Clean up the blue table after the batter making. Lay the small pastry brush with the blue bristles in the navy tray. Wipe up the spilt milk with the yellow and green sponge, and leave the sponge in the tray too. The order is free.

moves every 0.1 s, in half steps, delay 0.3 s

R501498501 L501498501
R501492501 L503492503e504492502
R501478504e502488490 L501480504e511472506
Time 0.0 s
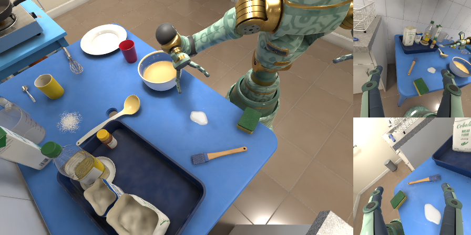C560 R503611345544545422413542475083t500451596i500549597e503636419 L596589326416538461453484587083t500550596i500451597e672621346

R501464504e503476486 L501464504e515452510
R503452503e500464489 L503452503e514442509
R503446503e495458488 L501446501e510440505
R501448501e495458491 L501450501e507444504
R501456501e499460496 L501456501e507452507
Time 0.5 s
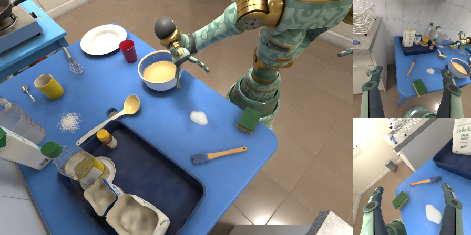C560 R502605345544545422413542475083t500451596i500549597e504633417 L596583326416538461453485587083t500550596i500451597e673615347

R501460501e502464496 L501460501e507456510
R501470501e507468499 L501470501e509462513
R501486501e507482499 L501486501e509478513
R501496501
hold
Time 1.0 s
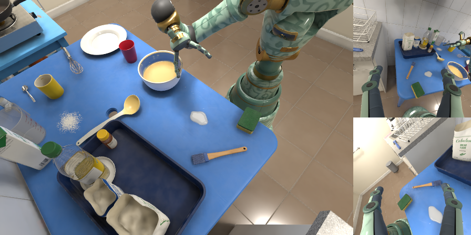C560 R503592345544545422413542475083t500450596i500549597e503622415 L595571326416538461453484587083t500550596i500451597e676600349

hold
hold
hold
R503496500499500499500
R507496496499502493500
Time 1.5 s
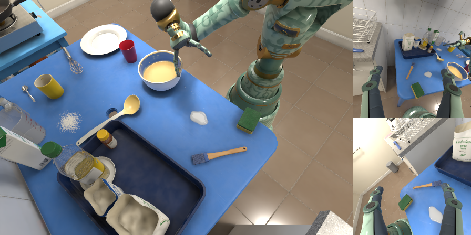C560 R503592345544545422413542475083t500450596i500549597e504620415 L595570326416538461453484587083t500550596i500451597e677597350

R510496490499506482500
R516494485497508470500e507506502
R522490480496508457500e508508503
R528486474496510446500e511510500
R529482470498512436500e514514498
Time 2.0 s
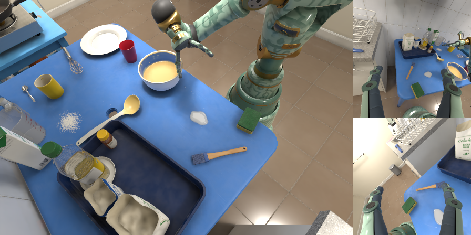C560 R504591343546539420417550477083t500450596i500549597e505621415 L595570326416538461453484587083t500550596i500451597e677597350

R531480469500510424500e517516498
R529478467500508409500e521518497
R525476468504506398500e526522498
R521474470506502386500e527522497
R514478471507498376500e530522497
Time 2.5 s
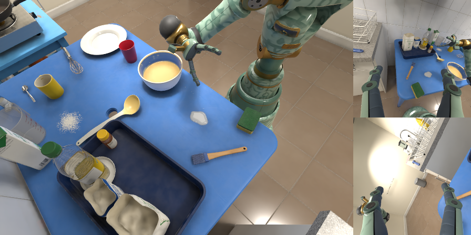C560 R512586335553507415460590482083t500450596i500549597e508624415 L595570326416538461453484587083t500550596i500451597e677597350

R505484473508492367500e533524497
R497492476507488357500e535524497
R488504476505484350500e537522496 L501498501
R484520480503480347500e540522496
R482540481499478343500
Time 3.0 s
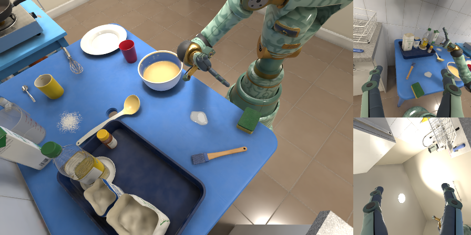C560 R515581326531459415569572490083t500450596i500549597e516630415 L596570326416538461453484587083t500550596i500451597e677597350

R486560483496480340500e543520496
R495578486494484341500e540516499
R506592492489490344500e541514497
R523604498489498347500e543514496
R539608504491506355500e543512496
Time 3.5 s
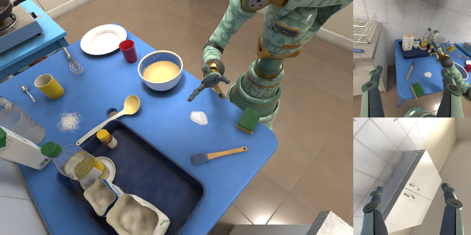C560 R510592320472455415577436509083t500450596i500549597e528636414 L596570326416538461453484587083t500550596i500451597e677597350

R555608512494514364500e541510494
R569604521496522372500e541508494
R581596528501528384500e538506494
R585582536507532396500e537504493
R585568541512534410500e536504494
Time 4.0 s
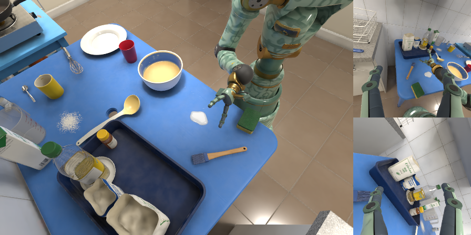C560 R520622320442515420452414519083t500450596i500549597e540640413 L596570326416538461453484587083t500550596i500451597e677597350

R585556544514534424500e531502495
R579542544515532437500e526502495
R568530543516530447500e523502495
R557522540516526458500e521500497
R547516533514520471500e519500496
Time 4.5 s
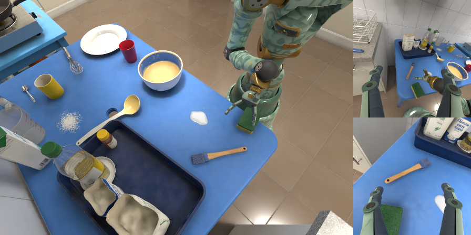C560 R545643331457568440410477538083t500450596i500549597e550641413 L596570326416538461453484587083t500550596i500451597e677597350

R533510527511514479500e513500496
R519504518508510488500e507500496
R508500509504504493500e504500496
R501500504e503500497
Re500500497
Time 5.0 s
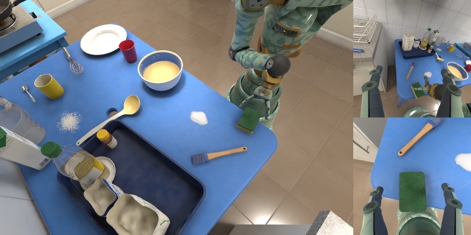C560 R558648340471586457416499554083t500450596i500549597e555641412 L596570326416538461453484587083t500550596i500451597e677597350

hold
hold
hold
hold
hold
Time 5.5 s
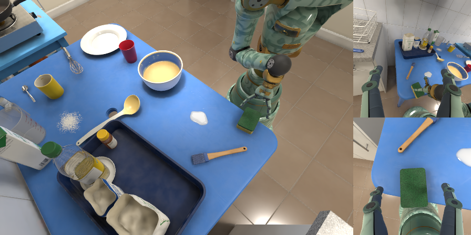C560 R559648341473587459416500555083t500450596i500549597e556641412 L596570326416538461453484587083t500550596i500451597e677597350

R497498503
hold
hold
hold
R499516501
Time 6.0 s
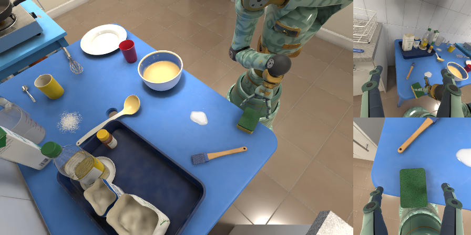C560 R559648341473587459416500555083t500450596i500549597e556641412 L596570326416538461453484587083t500550596i500451597e677597350

R499534501
R499546501
R497552503
R497548503e488498514
R500542503e488498508
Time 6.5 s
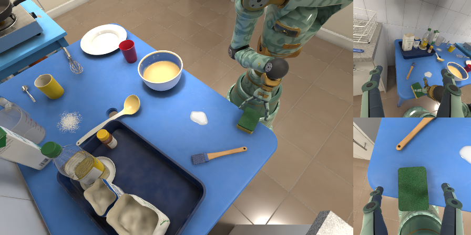C560 R559653341473587459416500555083t500450596i500549597e555640414 L596570326416538461453484587083t500550596i500451597e677597350

R500532503
R499522501
R499510501
hold
hold
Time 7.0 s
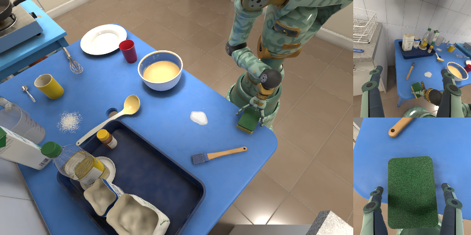C560 R558665341473587458416500555083t500450596i500549597e553640418 L596570326416538461453484587083t500550596i500451597e677597350

Rt500508500i500488500
Rt500512500
Rt500511500i500489500
Rt500509499i500490499
Rt500507500i500496500
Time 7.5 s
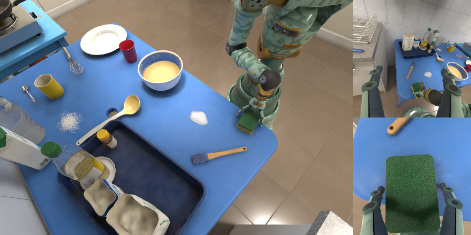C560 R558666341473587459416500555077t500455597i500543598e553640419 L596570326416538461453484587083t500550596i500451597e677597350

Rt500506500i500496500
Rt500502500i500498500
Rt500511500i500474496
Rt500527495i500455484
Rt500538487i500449469
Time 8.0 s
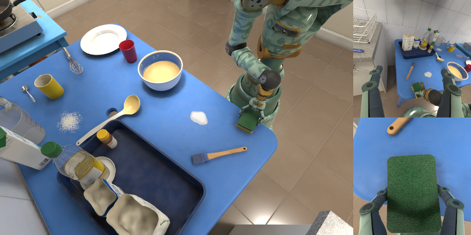C560 R558666341473587458416500555059t500466596i500535597e553640419 L596570326416538461453484587083t500550596i500451597e677597350

R497492503i500460474
R491476503t500525490i500473485
R483460502t500515495i500486496
R475450499t500510498i500490499
R469458499t500507499i500491498
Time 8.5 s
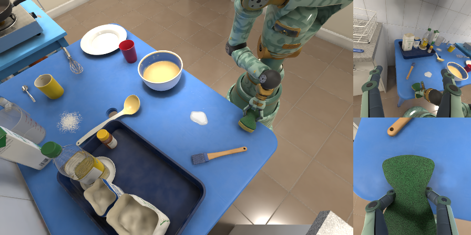C560 R558664341473587458416500555015t500481595i500507591e553640419 L596570326416538461453484587083t500550596i500451597e677597350

R470478498t500506499i500491497e481502488
R469492496t500505499i500491497e478502491
R469498496t500505499i500492498e482500495
R468498497t500505499i500492498e483500497
R468500497t500505499i500492498e482500498
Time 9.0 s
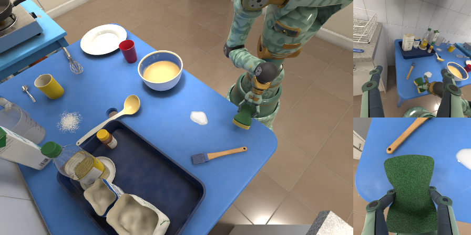C560 R551655340473587458416500555028t500478596i500517597e550640416 L596570326416538461453484587083t500550596i500451597e677597350

R466500499i500492498e480498499
R465498500e479498501
R465498503t500506500e480498502
R466500504i500491499e481496504
R466500504t500506500e480496505
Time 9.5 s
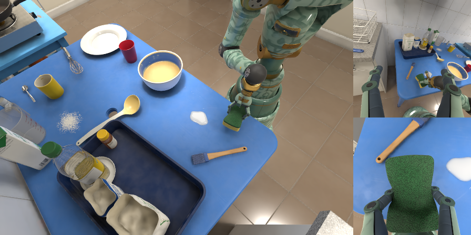C560 R542655339473587459416500555036t500475596i500522598e545640416 L596570326416538461453484587083t500550596i500451597e677597350

R464498506
R464498509
R468498510
R470502512
R473510512
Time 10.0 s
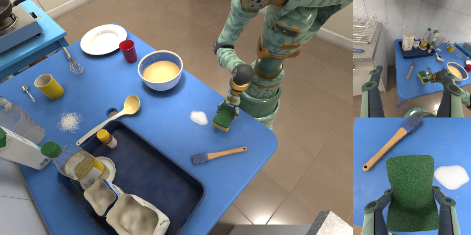C560 R532655340473587459416500555039t500474597i500524598e539639417 L596570326416538461453484587083t500550596i500451597e677597350

R476526512
R477548508e492492518
R483550505e495494513
R491536503e500498506
R499520501
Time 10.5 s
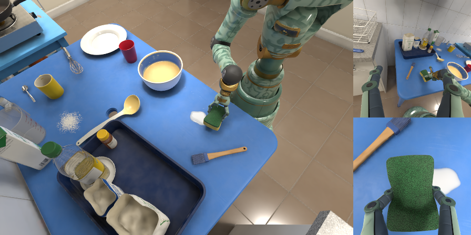C560 R524660342473587459416500555039t500473597i500524598e536637421 L596570326416538461453484587083t500550596i500451597e677597350

hold
hold
hold
R484502512
R469500523
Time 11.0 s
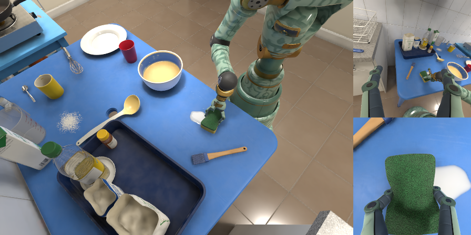C560 R523667343473587458416500555040t500473597i500524598e536636423 L596570326416538461453484587083t500550596i500451597e677597350

R461500528t500507499
R456500530
R455500531
R455500531e475478526
R455500531e475476526
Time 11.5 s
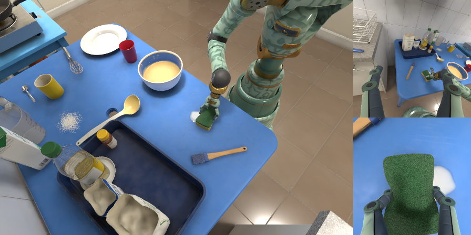C560 R516667347473587458416500555039t500473597i500523598e533634427 L596570326416538461453484587083t500550596i500451597e677597350

R456500530e478478523
R457500521e480484513
R466500510e481490504
R489500494e492500491
R511500479e502512479
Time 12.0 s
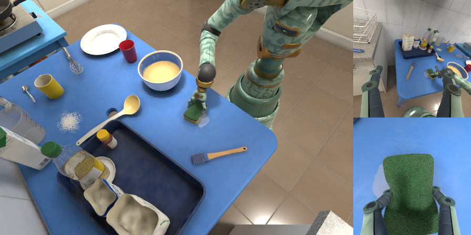C560 R504667355473587458416500555040t500472597i500523598e527628434 L596570326416538461453484587083t500550596i500451597e677597350

R528500474e509520475
R539500472e515522475
R545500472e518522472
R545500472e521522472
R545500472e521522470
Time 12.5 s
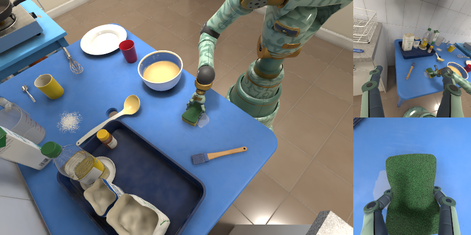C560 R505667351473587459416500555040t500474597i500524598e526629432 L596570326416538461453484587083t500550596i500451597e677597350

R545500472e521520470
R543500473e521518472
R539500477e518514475
R523500487
hold
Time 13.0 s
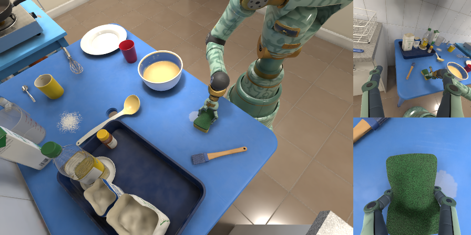C560 R517667343473587459416500555040t500474597i500525598e531634424 L596570326416538461453484587083t500550596i500451597e677597350

hold
hold
R493484490
R485464475500498500500
R477444461499496501500
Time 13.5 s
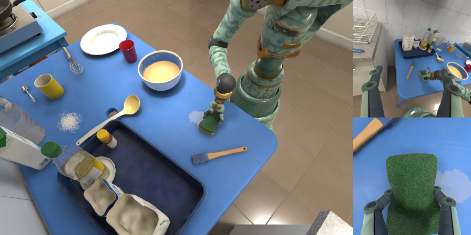C560 R521667340473587459416500555040t500474597i500525598e534636421 L596570326416538461453484587083t500550596i500451597e677597350

R471430451499496501500
R464428443500494500500e458494422
R460436436500492500500e453486418
R456452429499492499500e462482418
R453468423499492499500e470476418
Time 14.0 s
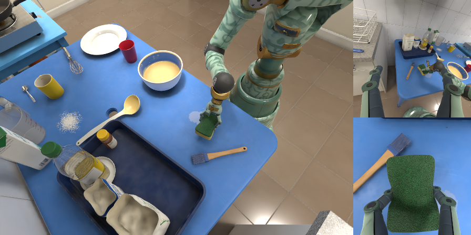C560 R515654330473587458415500553040t500474597i500524598e529637411 L596570326416538461453484587083t500550596i500451597e677597350

R452486419500490500500e476474421
R451498418500490500500e482470424
R449504416500490500500e484466424
R449504416499490501500
R451504418499490501500
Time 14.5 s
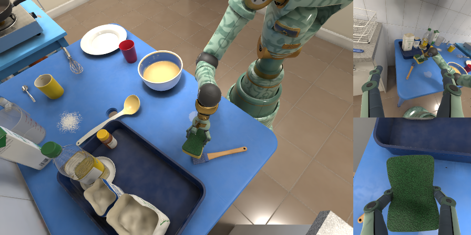C560 R502645308478587456411500545040t500474597i500524598e519631388 L596570326416538461453484587083t500550596i500451597e677597350

R452506419500490500500
R455506425500490500500
R460504433500492500500
R468502451500494500500
R480502470500496500500
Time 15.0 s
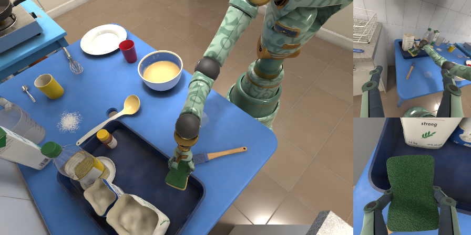C560 R488647285482587454407500536040t500474597i500524598e516619367 L596570326416538461453484587083t500550596i500451597e677597350

R492500486500498500500
R499498499
hold
hold
hold
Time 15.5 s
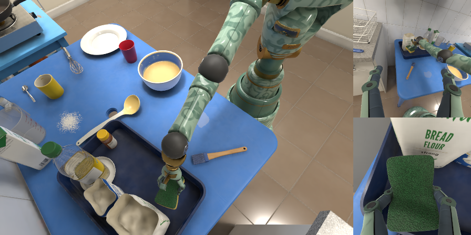C560 R482647274484587453405500532040t500474597i500524598e518602350 L596570326416538461453484587083t500550596i500451597e677597350

hold
R503500506 L501502501
R503512506e502512496 L501512501e503512500
R503528503e504534496 L501528501e503526497
R503542503e506548495 L501542501e504540496
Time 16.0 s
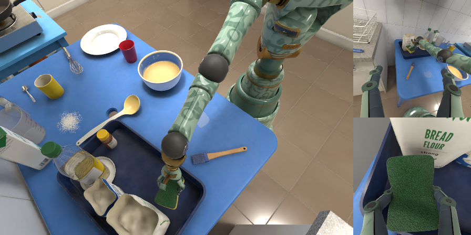C560 R482648274484587453405500532040t500474597i500524598e518601350 L596570326416538461453484587083t500550596i500451597e677597350

R503550503e506548495 L501550501e506546500
R501544504e504546496 L500546503e504544499
R501536504e503548497 L501538504e500538494
R501532504e503550497 L501534504e500538492
R501524504e504552499 L501526504e498534489
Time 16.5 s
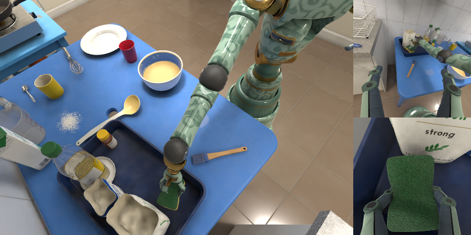C560 R482659274484587453405500532040t500474597i500524598e519611350 L596581326416538461453484587083t500550596i500451597e678605350

Re506536497 L501512504e498518489
hold
hold
hold
R503500503
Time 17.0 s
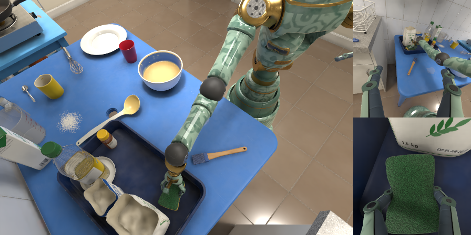C560 R482665274484587453405500532040t500474597i500524598e519625350 L596588326416538461453485587083t500550596i500451597e678613348

Ri500489498
Rt500502500i500494499
Rt500491501i500507500
Rt500483500i500518499
Rt500484499i500518498
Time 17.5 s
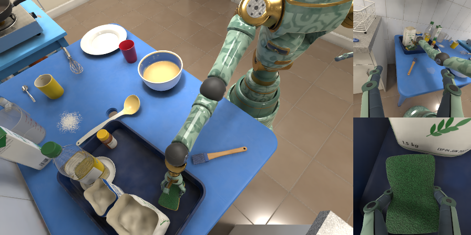C560 R482665274484587453405500532040t500474597i500524598e520625350 L596588326416538461453484587083t500550596i500451597e678613348

Rt500488498i500515498
Rt500496499i500507499
Ri500502500
Ri500499500
hold
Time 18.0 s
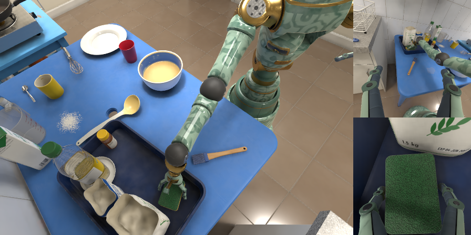C560 R482665274484587453405500532081t500453596i500546597e520625350 L596588326416538461453484587083t500550596i500451597e678613348

R501496504
R503480506
R504458507
R510436510500502500500
R514422515500504500500
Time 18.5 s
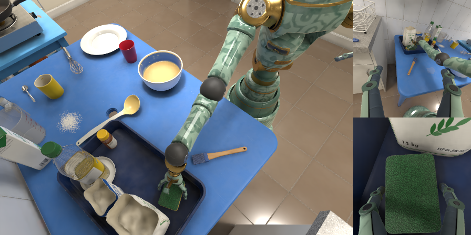C560 R482665274484587453405500532081t500454596i500545597e520626350 L596588326416538461453484587083t500550596i500451597e678613348

R525434521499512499500
R533458527497522497500
R540480534497528497500
R545494537497532497500
R548500537499534496500
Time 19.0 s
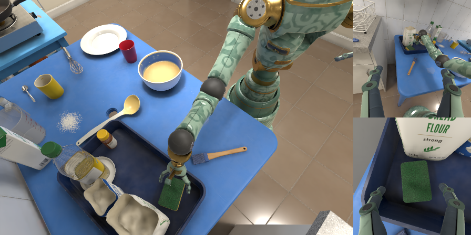C560 R486648278481586453408501539081t500454596i500545597e520629352 L596588326416538461453484587083t500550596i500451597e678613348

R548502537497534494500
R547502536496534496500
R547502536497536497500
R548502537499536496500
R548502537499534496500e535520514
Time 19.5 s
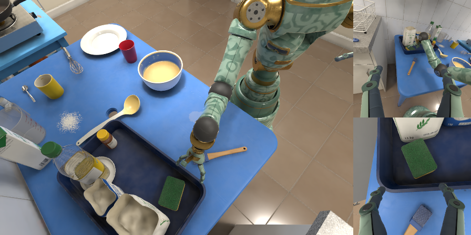C560 R498648287471586459424506565081t500454596i500545597e529640357 L596588326416538461453484587083t500550596i500451597e678613348

R547502536497534497500
R547504536496534496500
R547504536496534496500
R545502534497534497500
R541502533499530496500e555508503
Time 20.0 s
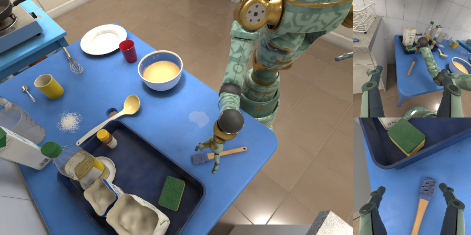C560 R511648297461586468451510586081t500454596i500545597e539647361 L596588326416538461453484587083t500550596i500451597e678613348

R536502530499526496500e562504502
R525500521499520499500e547500500
R514500512500510500500e530498500
R505500506500504500500
hold
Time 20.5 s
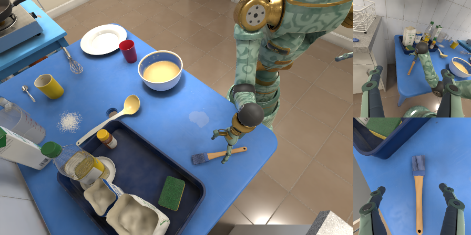C560 R523649306457587478478514597081t500454596i500545597e554650364 L596588326416538461453484587083t500550596i500451597e678613348

hold
R499518501506500500500t500503500i500497500e511498500
R499540501513500502500t500512500i500488500e520500504
R500558503515500502500t500512500e514504509
R497568503517502503500t500510500i500489500
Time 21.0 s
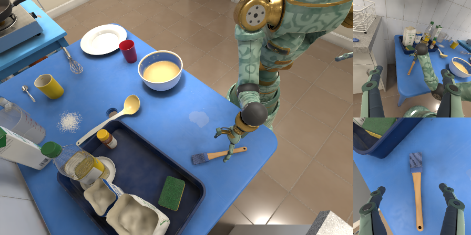C560 R524650307456587480481513597081t500454596i500545597e558650364 L596588326416538461453484587083t500550596i500451597e678613348

R499558501513502502500t500506500i500496500
R499540501t500504500i500495500
R500526503t500500501i500498500
R500516503t500504501i500482498
R499508501t500500499i500498500
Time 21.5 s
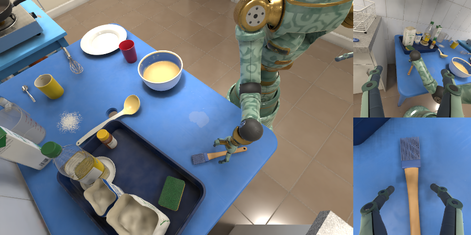C560 R524666307454588492482500598053t500468596i500532597e560651367 L596588326416538461453484587083t500550596i500451597e678613348

Rt500502499
Rt500515497i500483496
Rt500525494i500470489
Rt500524493i500466485
R500502503500500500500t500529484i500465473
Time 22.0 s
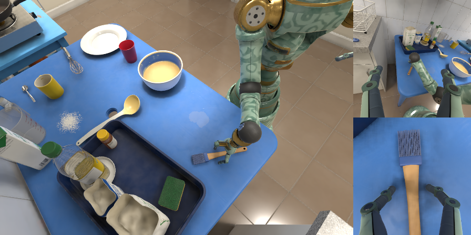C560 R524668307454588491482500598044t500470596i500525596e561651368 L596588326416538461453484587083t500550596i500451597e678613348

R497498503t500529482i500467473
R494480503t500530481i500467472
R487458501i500466471
R479432501497502500500t500521489i500468474
R467416500496506501500t500509498i500471480
